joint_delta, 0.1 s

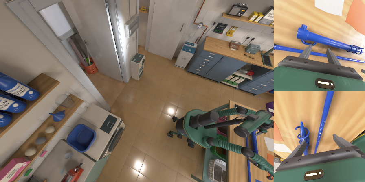R joints 3 30 -17 67 37 95 47, 540 -184 940, -2 51 -86, -92 -35 -19, 110. L joints 33 22 39 78 0 68 5, 575 172 953, 27 -25 -93, 2 -96 27, 59. Torso joints 417. Base. Camera -865 -649 2335, -20 44 -88, 90 44 1

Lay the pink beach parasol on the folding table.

R469475498514445463451500 L524467518550501460413500 B500500500
